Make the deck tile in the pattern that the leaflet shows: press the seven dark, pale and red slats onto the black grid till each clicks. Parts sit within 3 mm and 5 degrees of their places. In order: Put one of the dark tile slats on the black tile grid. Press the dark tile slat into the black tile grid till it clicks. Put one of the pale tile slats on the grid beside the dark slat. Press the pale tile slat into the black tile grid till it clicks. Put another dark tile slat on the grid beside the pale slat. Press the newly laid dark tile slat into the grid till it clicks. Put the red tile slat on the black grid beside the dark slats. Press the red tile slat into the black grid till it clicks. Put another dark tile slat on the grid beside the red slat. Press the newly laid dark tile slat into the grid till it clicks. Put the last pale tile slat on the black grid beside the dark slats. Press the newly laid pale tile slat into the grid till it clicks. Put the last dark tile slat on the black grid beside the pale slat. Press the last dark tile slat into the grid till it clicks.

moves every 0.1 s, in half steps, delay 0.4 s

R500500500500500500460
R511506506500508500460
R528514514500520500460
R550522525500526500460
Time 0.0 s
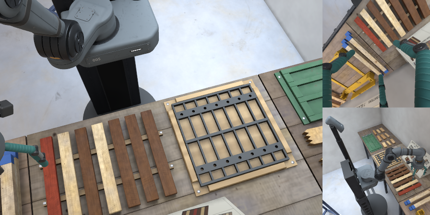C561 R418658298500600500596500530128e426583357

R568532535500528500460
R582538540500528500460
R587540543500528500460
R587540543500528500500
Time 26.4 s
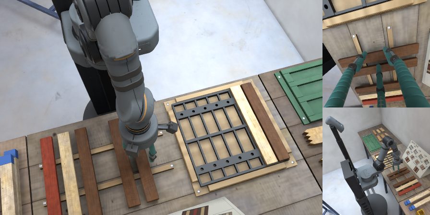C561 R485715332500600500573500432060e475586353

hold
R500500500500500502483
R500500500
R500500500500500500500
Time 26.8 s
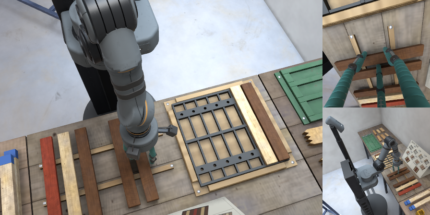C561 R485719332500600500573500432060e477589349

hold
hold
hold
hold
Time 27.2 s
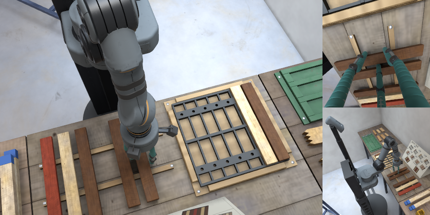C561 R486719332499600500573500432056e477589349

hold
hold
hold
R504480501
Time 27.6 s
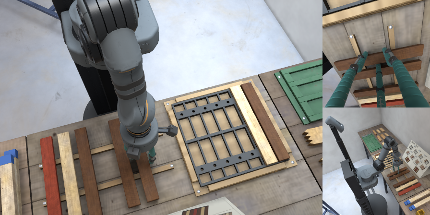C561 R485719332500600500573500432054e477589349

R511458504
R534448511
R563450519
R586470526
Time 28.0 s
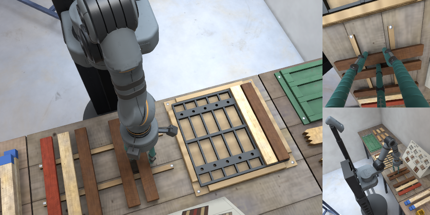C561 R485719332499600500573501432054e477589349

R598490529
R600500531
R602500530
R602500532
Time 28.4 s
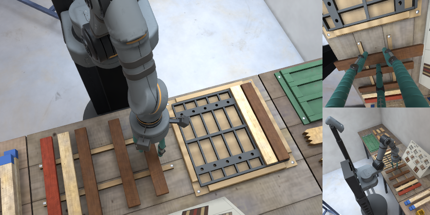C561 R495708335500600500573500432054e478584360

R604498532
R602498532
R600500531
R600500529
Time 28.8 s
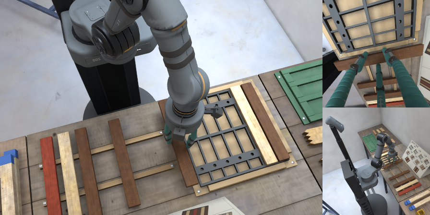C561 R517708341499600500573501432054e492585365

R602500530
R600500531
R596502530
R583506525
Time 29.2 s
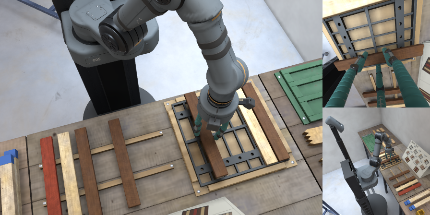C561 R539708348499600500573501432054e506589370

R564514517
R539520510
R518520504
R504512501
